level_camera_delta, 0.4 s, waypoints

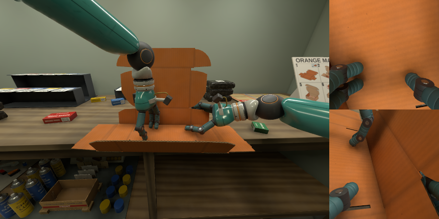R 100 200 385, -83 38 41, 25 -42 88, 66, tips 0 -42 145, 12 41 147, -12 42 146. L -54 216 331, 4 100 2, -31 4 -95, 53, tips 0 35 145, 12 -34 147, -12 -34 146. Base. Head -2 23. Camera 1056, 0 38 92, 100 0 0

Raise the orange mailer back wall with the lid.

R496514496496500503494t500500500i500500500m500487502 L499514501497500501501t500501501i500500500m500500500 B500500500
